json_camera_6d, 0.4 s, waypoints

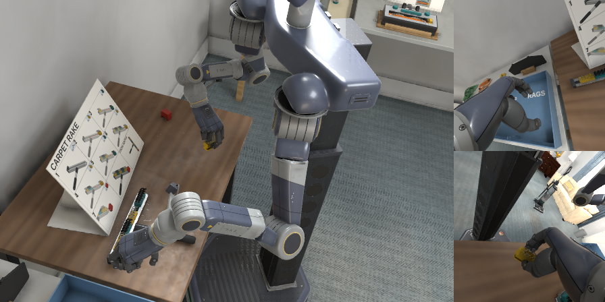R -52 -35 1625, -10 72 69, 66 56 -50, 17, tips 15 31 124, 24 64 125, 6 64 125, -10 43 56, -22 42 51. L -218 269 1177, -10 71 69, 99 -1 15, 58, tips 15 -10 124, 24 -83 125, 6 -83 125, -10 -40 66, -21 -39 60. Base. Camera 1238, 10 -72 -69
{"right": {"position": [-0.052, -0.035, 1.625], "rotation": [0.744, -0.406, 0.531, 0.662, 0.560, -0.498], "gripper": 0.017, "thumb": [0.015, 0.031, 0.124], "index": [0.024, 0.064, 0.125], "middle": [0.006, 0.064, 0.125], "ring": [-0.010, 0.043, 0.056], "little": [-0.022, 0.042, 0.051]}, "left": {"position": [-0.218, 0.269, 1.177], "rotation": [-0.115, -0.700, 0.705, 0.988, -0.009, 0.152], "gripper": 0.058, "thumb": [0.015, -0.010, 0.124], "index": [0.024, -0.083, 0.125], "middle": [0.006, -0.083, 0.125], "ring": [-0.010, -0.040, 0.066], "little": [-0.021, -0.039, 0.060]}, "base": [0.000, 0.000, 0.000]}

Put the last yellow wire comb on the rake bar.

{"right": {"position": [-0.113, 0.043, 1.557], "rotation": [0.949, -0.071, 0.307, 0.298, 0.520, -0.800], "gripper": 0.003, "thumb": [0.016, 0.044, 0.120], "index": [0.023, 0.057, 0.123], "middle": [0.006, 0.057, 0.122], "ring": [-0.010, 0.043, 0.056], "little": [-0.021, 0.041, 0.051]}, "left": {"position": [-0.219, 0.270, 1.177], "rotation": [-0.115, -0.700, 0.705, 0.988, -0.009, 0.152], "gripper": 0.058, "thumb": [0.015, -0.010, 0.124], "index": [0.024, -0.083, 0.125], "middle": [0.006, -0.084, 0.125], "ring": [-0.010, -0.040, 0.066], "little": [-0.021, -0.039, 0.059]}, "base": [0.000, 0.000, 0.000]}
